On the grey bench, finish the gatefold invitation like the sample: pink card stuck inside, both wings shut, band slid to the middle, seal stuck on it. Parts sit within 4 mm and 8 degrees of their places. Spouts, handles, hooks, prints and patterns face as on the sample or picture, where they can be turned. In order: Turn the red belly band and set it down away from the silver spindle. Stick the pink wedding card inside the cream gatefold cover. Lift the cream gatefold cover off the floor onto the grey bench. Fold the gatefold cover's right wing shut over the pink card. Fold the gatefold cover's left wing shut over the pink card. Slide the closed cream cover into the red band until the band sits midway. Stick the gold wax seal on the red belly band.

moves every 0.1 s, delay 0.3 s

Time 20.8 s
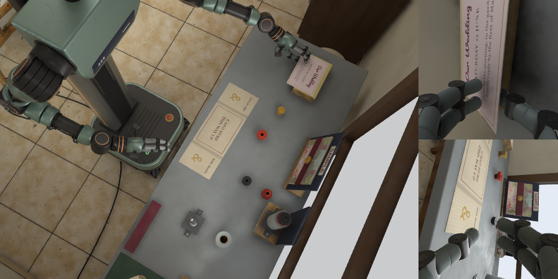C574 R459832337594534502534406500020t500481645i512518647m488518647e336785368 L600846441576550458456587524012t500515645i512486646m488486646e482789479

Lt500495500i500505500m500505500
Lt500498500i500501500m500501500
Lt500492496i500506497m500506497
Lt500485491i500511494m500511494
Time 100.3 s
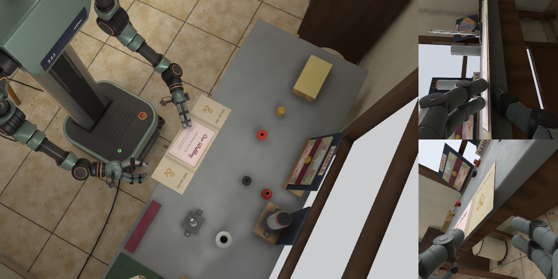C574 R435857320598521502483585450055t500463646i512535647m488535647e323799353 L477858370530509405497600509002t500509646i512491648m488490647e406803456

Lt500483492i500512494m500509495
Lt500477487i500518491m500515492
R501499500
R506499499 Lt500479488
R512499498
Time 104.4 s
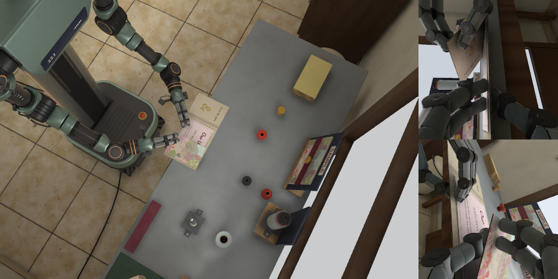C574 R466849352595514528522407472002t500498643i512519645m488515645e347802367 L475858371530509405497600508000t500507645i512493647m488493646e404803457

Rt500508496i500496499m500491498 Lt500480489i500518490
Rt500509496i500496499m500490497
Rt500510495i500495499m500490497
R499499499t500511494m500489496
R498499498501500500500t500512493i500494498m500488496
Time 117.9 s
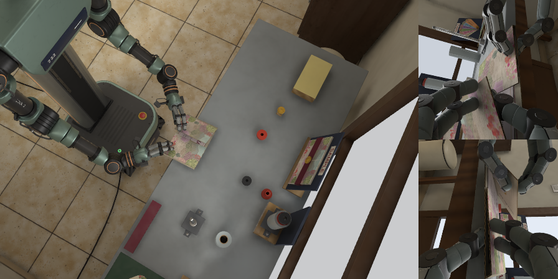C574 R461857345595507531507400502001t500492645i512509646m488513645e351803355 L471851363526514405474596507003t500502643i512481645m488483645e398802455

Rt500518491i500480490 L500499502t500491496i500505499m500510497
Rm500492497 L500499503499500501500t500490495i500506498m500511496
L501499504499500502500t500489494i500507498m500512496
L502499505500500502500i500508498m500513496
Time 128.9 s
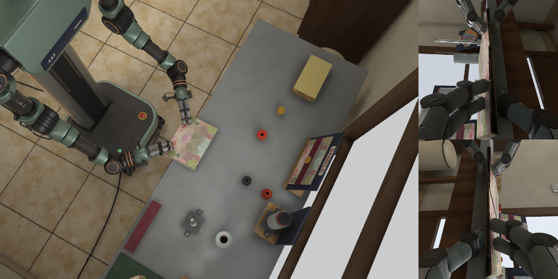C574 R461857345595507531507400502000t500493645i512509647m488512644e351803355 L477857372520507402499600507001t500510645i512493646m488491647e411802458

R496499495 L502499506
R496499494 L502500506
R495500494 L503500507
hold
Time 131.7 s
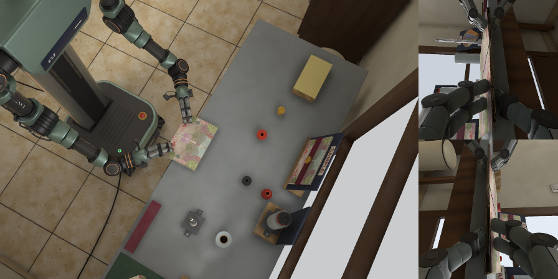C574 R460857343595507532506400502001t500493645i512509647m488512644e351803354 L478857374520507402499600507000t500510645i512494646m488493646e412802459

R494500493
R494500493t500521488i500481491m500491496 L503500509
hold
hold
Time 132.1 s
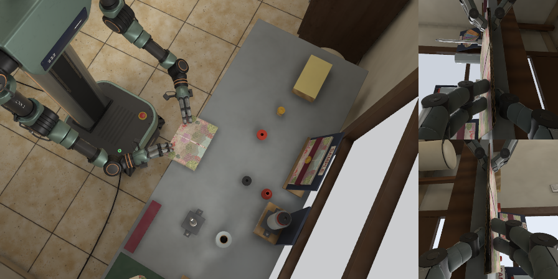C574 R460857343595507532506400502001t500493645i512509647m488512644e351803354 L478857374520507402499600507000t500510645i512494646m488493646e412802459

hold
L501500503
hold
Lt500477487i500516492m500517492
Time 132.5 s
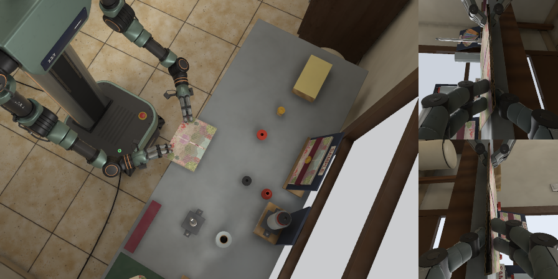C574 R459857342595507532507400502001t500493645i512510647m488512644e350803353 L478857375520507402499600507000t500510645i512495646m488493646e412802460

Lt500474484i500518490m500519490
Lt500474483i500519489
L501499504t500473483i500520489m500520489
L502499505
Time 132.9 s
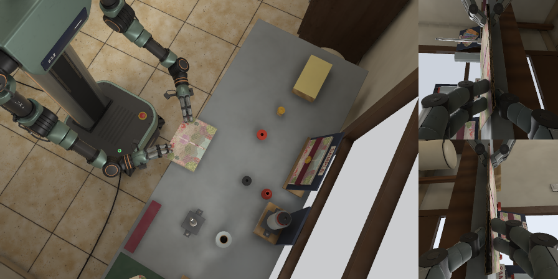C574 R459857342595507532507400502001t500493645i512510647m488512644e350803353 L478857375520507402499600507000t500510645i512495646m488493646e412802460

L502500506
L502500506
L503500507
L503500508
L503500508
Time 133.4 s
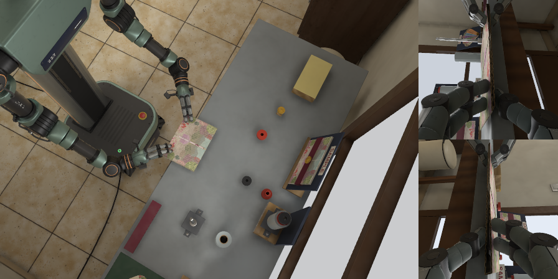C574 R459857342595507532507400502001t500493645i512510647m488512644e350803354 L479857375520507402499600507000t500509645i512495646m488494646e412802460

R496500495 L503500509
L503500509
L503500509
L503500509
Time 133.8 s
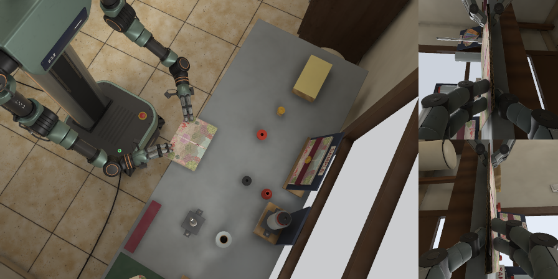C574 R460857343595507532506400502001t500493645i512510647m488512644e350803354 L479857376520507402499600506000t500509645i512495646m488494646e412802461

hold
hold
hold
hold
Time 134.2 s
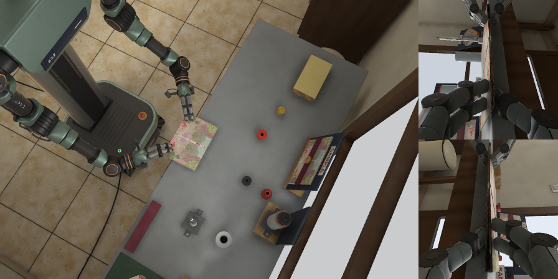C574 R460857343594507532506400502001t500493645i512510648m488512644e351803354 L479857377520507402499600506000t500509645i512495646m488494646e413802461

hold
hold
hold
hold
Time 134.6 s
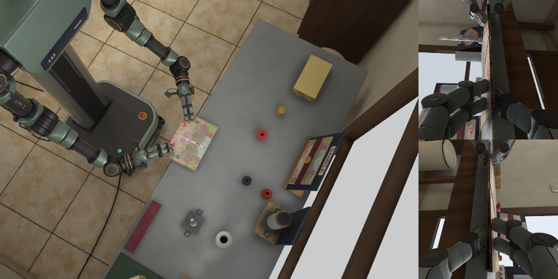C574 R460857343594507532506400502001t500493645i512510648m488512644e351803354 L479857377520507402499600506000t500509645i512495646m488494646e413802461

hold
hold
hold
hold
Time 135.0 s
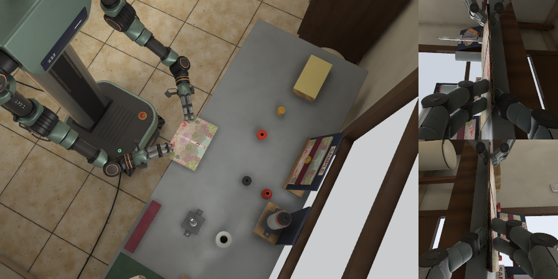C574 R460857343594507532506400502001t500493645i512510647m488512644e351803354 L479857377520507402499600506000t500509645i512495646m488494646e413802461

hold
hold
hold
hold
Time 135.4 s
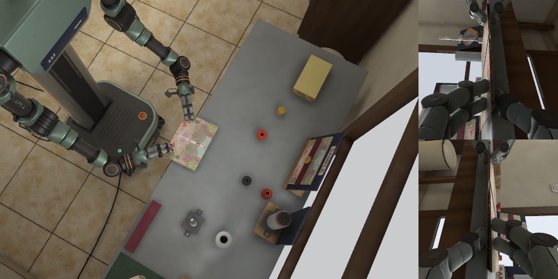C574 R460857343595507532506400502000t500493645i512510647m488512644e351803354 L479857377520507402499600506000t500509645i512495646m488494646e413802461

hold
hold
hold
hold
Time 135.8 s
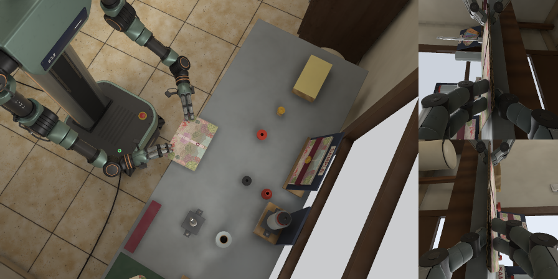C574 R460857342595507532506400502000t500494645i512510647m488511644e350803354 L479857377520507402499600507000t500509645i512495646m488494646e413802461

Rt500519489i500479490m500490496
hold
hold
L502500506
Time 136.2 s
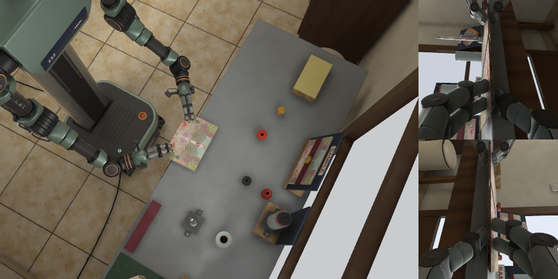C574 R460857342595507532506400502000t500494645i512510647m488511644e350803354 L480857377520507402499600506000t500509645i512494646m488494646e413802461

hold
L503500507
hold
L502501507
L502501507
hold
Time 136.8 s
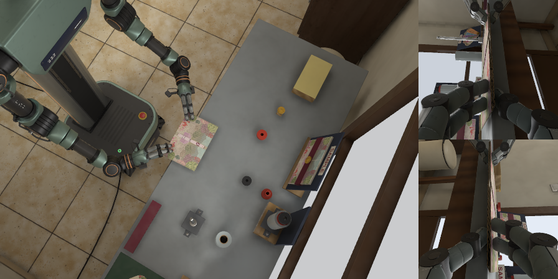C574 R460857342595507532506400502000t500494645i512510647m488511644e350803354 L480857377520507402499600506000t500509645i512494646m488494646e413802461

hold
L500500504t500474485i500519490
L499500501t500476486i500518491m500518491
L497500498t500477487i500517491
L497500497t500478488i500516492m500517492
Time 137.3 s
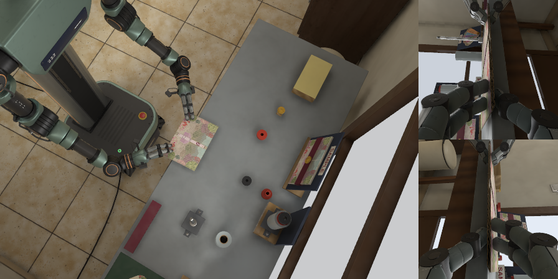C574 R460857343595507532506400502000t500494645i512510647m488511644e351803354 L480857377520507402499600506000t500509645i512494646m488494646e413802461

Lm500516492
Lt500479488i500515492
hold
Lt500479489i500515493m500515493
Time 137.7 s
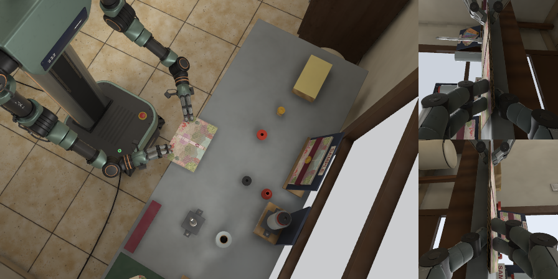C574 R459857341595507532507400502000t500494645i512509647m488510644e350803353 L479857376520507402499600507000t500509645i512494646m488494646e412802461

Rt500515492i500484493m500493497
Rt500505498i500495498m500498499
Rt500499500i500501500m500501500 Lt500480489
Rt500498500i500502500m500502500
Rt500497500i500503500m500503500
Rt500497499i500503499m500504500
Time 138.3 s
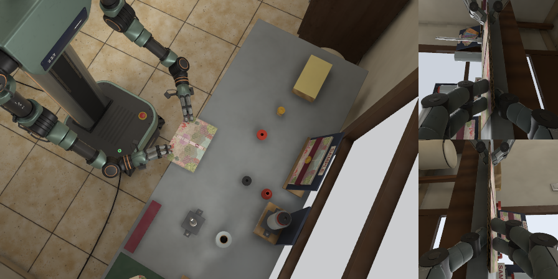C574 R459857341595507532507400502000t500493645i512510648m488511644e350803353 L479857376520507402499600507000t500509645i512494646m488494646e412802461

Rt500491499i500506499m500508501 L499499500
Ri500504499m500506501
Rt500494500m500502501
Rm500498502
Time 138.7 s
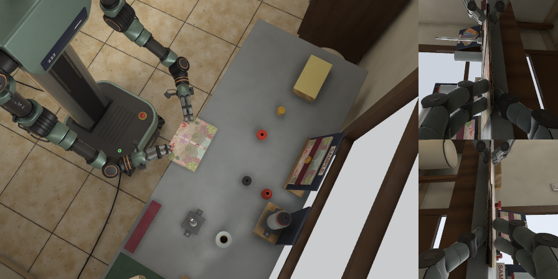C574 R459857341595507531507400502008t500489645i512514647m488515645e350803353 L479857376520507402498600507000t500509645i512494646m488494646e412802461

Rm500498501
hold
hold
R502499503500499500500
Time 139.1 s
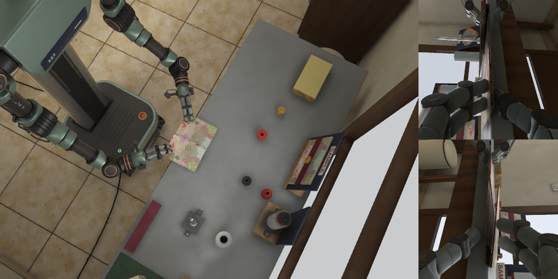C574 R459857341595507531507400502019t500482645i512517647m488519646e350803353 L479857376520507402499600507000t500509645i512494646m488494646e412802461

R504499505500498500500
R506500506500496500500
R507500507500495500500
R505499505
hold
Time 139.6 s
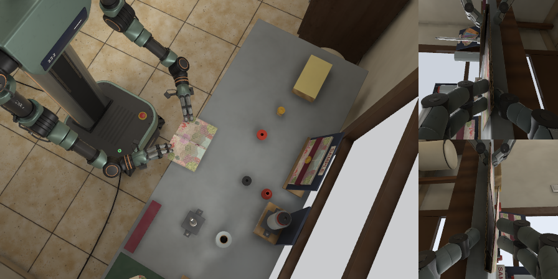C574 R459857342594507532507400502018t500482645i512517647m488517646e351803353 L479857376520507402499600507000t500509645i512494646m488494646e412802461

hold
hold
hold
Rt500503500i500496500m500496500
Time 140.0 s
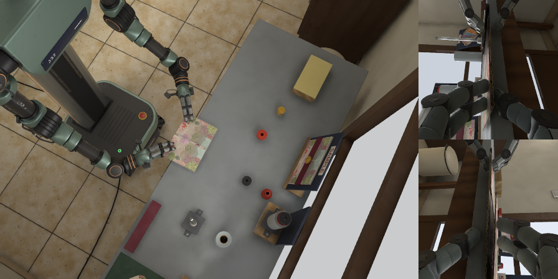C574 R462858344593507537507400502018t500482645i512517647m488517646e354802352 L479857376520507402498600507000t500509645i512494646m488494646e412802461

R500499500t500504500i500495500m500495500
Rt500504500i500495500m500495500
Rt500504500i500495500m500495500
Rt500504500i500495500m500495500
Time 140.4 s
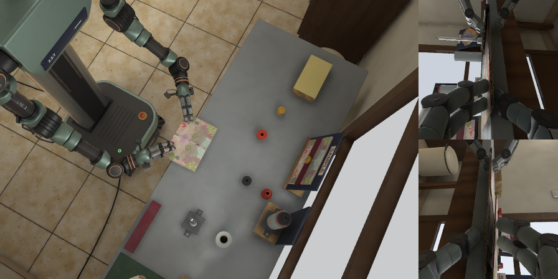C574 R462858344593507537507400502017t500482645i512517647m488517646e354802352 L479857376520507402498600507000t500509645i512494646m488494646e412802461

Rt500504501i500495500m500499500
Rt500504501i500500499m500501500
Rt500505500i500501499
Rt500501499i500497499m500498499
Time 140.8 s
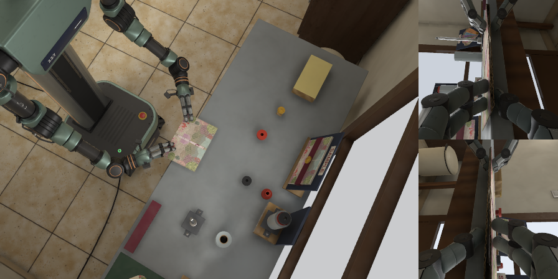C574 R462857344593507537507400503007t500488645i512511647m488512647e354802352 L479857376520507402499600507000t500509645i512494646m488494646e412802461

Rt500507496i500490497m500491497
Rt500514492i500484494m500485494
Rt500519489i500481492m500483492
Rm500484493
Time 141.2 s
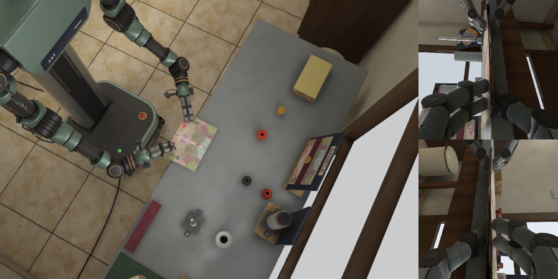C574 R462858344593507537507400503004t500491646i512512647m488513647e354802352 L479857376520507402499600507000t500509645i512494646m488494646e412802461

R499499500i500483492
hold
hold
hold
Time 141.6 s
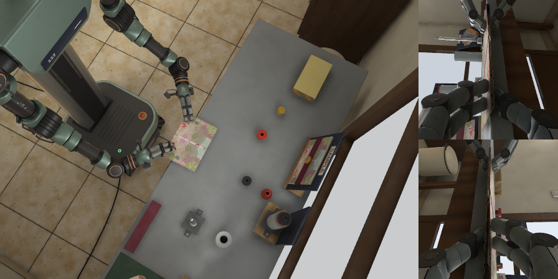C574 R462857344593507537507400502000t500492645i512509647m488510646e354802352 L479857376520507402499600507000t500509645i512494646m488494646e412802461

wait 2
Lt500484492i500511495m500510495
Lt500495498i500504499m500504499
Lt500501500i500499500m500499500
Lt500502500i500498500m500498500
Lt500502500i500497500m500497500
Lt500503499i500496499m500496499
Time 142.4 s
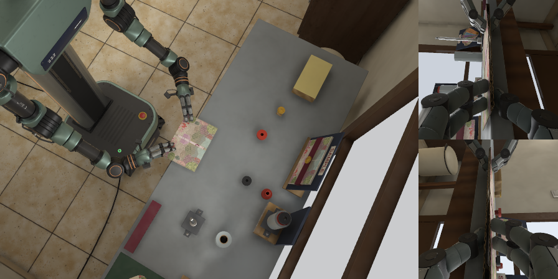C574 R462857344593507537507400502000t500492645i512509647m488510646e354802352 L479857376520507402498600507000t500510645i512494646m488494646e412802461

Lt500507499i500492500m500492500
hold
Lt500503500
hold
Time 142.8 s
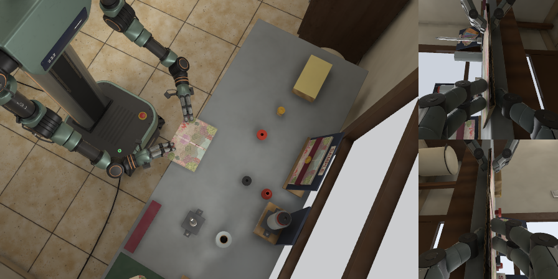C574 R462857344593507537507400502000t500492645i512509646m488510646e354802352 L479857376520507402499600507006t500514646i512490646m488490646e412802461

Li500499500
hold
L499499500
L498499498
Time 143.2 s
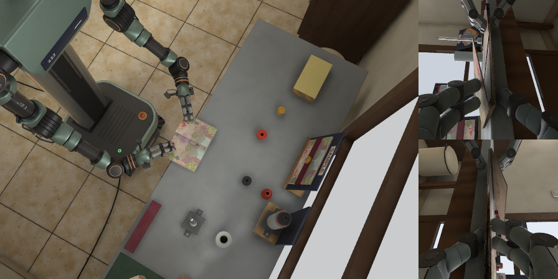C574 R462857344593507537507400502000t500492645i512509646m488510646e354802352 L479857376520507402499600507018t500519645i512484646m488484646e412802461

L497500495
L495500492
L494500491
hold
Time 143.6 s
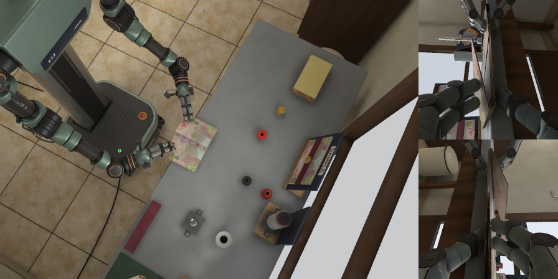C574 R462857344593507537507400502000t500492645i512509646m488510646e354802352 L479857376520507402499600507018t500519645i512483646m488483646e412802460

L498499499
hold
hold
Lt500496500i500505500m500505500
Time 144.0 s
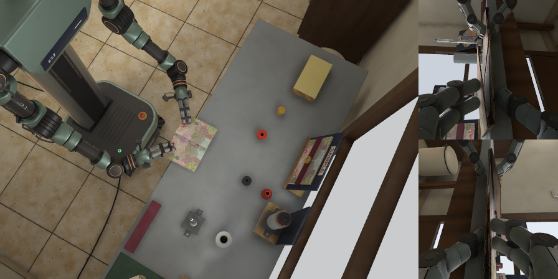C574 R462857344593507537507400502000t500492645i512509646m488510646e354802352 L477857372520507402499600507018t500519645i512483646m488483646e411802458

hold
Rt500518490i500482491 Lt500496500i500505500m500505500
Lt500496500i500505500m500505500
Lt500496500i500505500m500505500
Lt500496500i500505500m500505500
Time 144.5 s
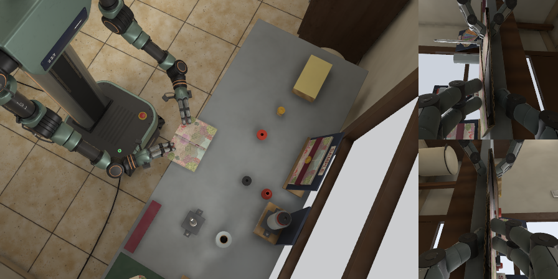C574 R462857344593507537507400502000t500492645i512509646m488510646e354802352 L477857373520507402499600507013t500516645i512486647m488486647e411802458

Lt500496500i500505500m500503500
Lt500497499i500503499m500504499
Lt500489495i500509496m500510496
Lt500482490i500514492m500515492
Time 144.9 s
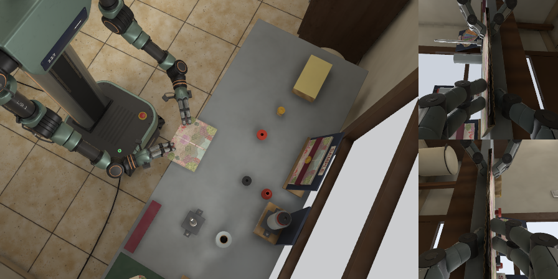C574 R462857344593507537507400502000t500492645i512509646m488510646e354802352 L477857373520507402499600507004t500512646i512491647m488491647e411802458

Lt500480489i500516492m500517491
Li500516492
L499499500
hold
hold
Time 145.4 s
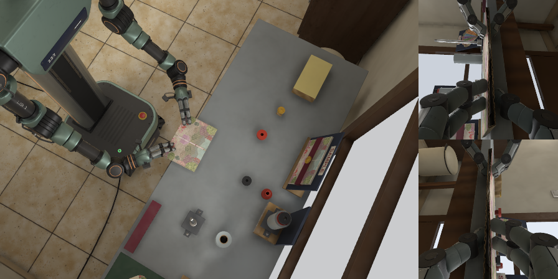C574 R462857344593507537507400502000t500492645i512509646m488510646e354802352 L477857372520507402499600507000t500510645i512493646m488492646e411802458

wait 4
L500498500
hold
hold
Rt500517491
R500499501 L499499500
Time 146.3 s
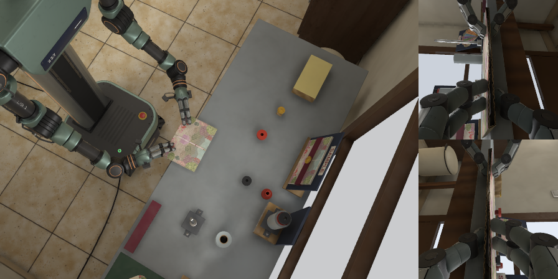C574 R462857344593507537507400502000t500492645i512509646m488510646e354802352 L477857372520507402499600507000t500510645i512493646m488493646e411802458

R500499502 L499499499
R501499503 L498499498
R501499504 L497499497
R502499505 L497499496
R502499506 L496499495
R503499507 L496498494
R503499508 L496498493
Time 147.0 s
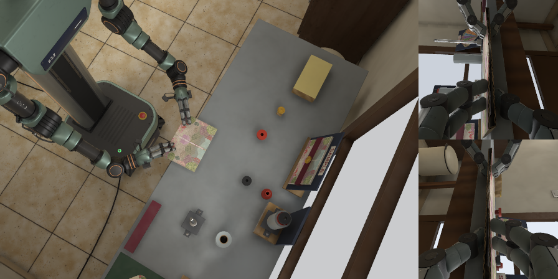C574 R462857344593507537507400503000t500492645i512509646m488509646e354802352 L477857372521507402499600507000t500510645i512493646m488493646e411802458

R503499508
Rt500519490i500484493
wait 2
R504499508 L495499492
R504499509
R504499510 L495498491
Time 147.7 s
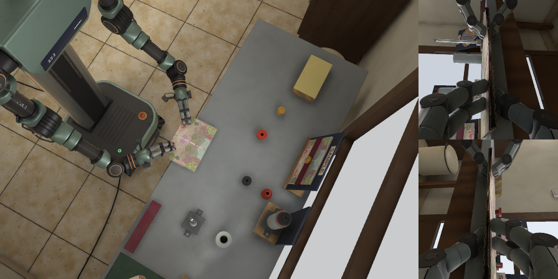C574 R462857344593507536507400503000t500492645i512509646m488509646e354802353 L477857372521508402499600508000t500510644i512493646m488493646e410802458

hold
hold
hold
hold
